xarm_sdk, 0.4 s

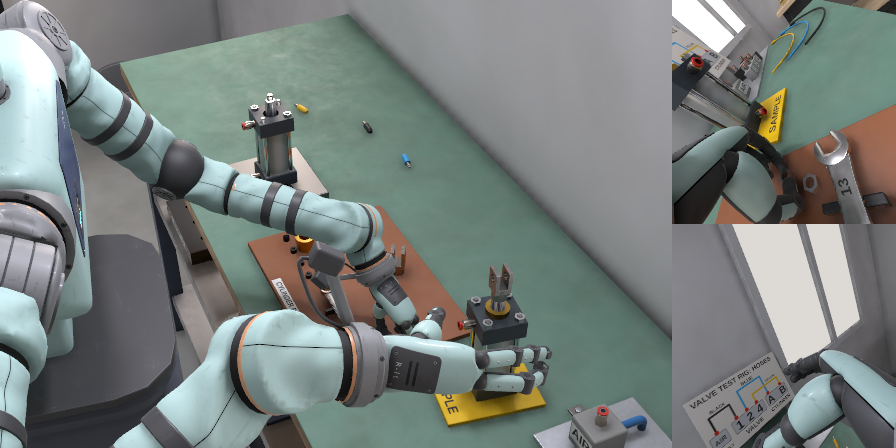R 411 -419 491, 72 57 -39, 63 -77 4, 81, tips 13 -10 103, 18 89 104, 3 90 105. L 480 40 6, 0 0 -100, -56 83 0, 3, tips 15 -28 89, 16 -49 90, 6 -36 56. Base. Camera 161 -938 1066, 18 76 -62, 97 -25 -3
right.set_servo_cartesian([410.9, -419.4, 490.6, 174.1, -67.0, 44.6])
right.set_gripper_position(850)
right.move_thumb(12.6, -10.3, 103.3)
right.move_index(17.8, 89.0, 104.3)
right.move_middle(3.4, 89.6, 105.3)
left.set_servo_cartesian([480.0, 39.9, 6.3, -179.8, 0.0, -145.8])
left.set_gripper_position(27)
left.move_thumb(15.3, -27.6, 89.2)
left.move_index(15.5, -49.2, 90.3)
left.move_middle(5.7, -36.3, 56.5)
base.move(0.0, 0.0, 0.0)

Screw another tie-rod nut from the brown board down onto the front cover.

right.set_servo_cartesian([411.4, -419.3, 490.5, 173.9, -67.0, 44.8])
left.set_servo_cartesian([477.8, 49.4, 27.7, -180.0, 0.0, -145.5])
left.set_gripper_position(0)
left.move_thumb(15.6, -31.7, 87.7)
left.move_index(16.3, -44.4, 88.5)
left.move_middle(5.7, -36.3, 54.1)
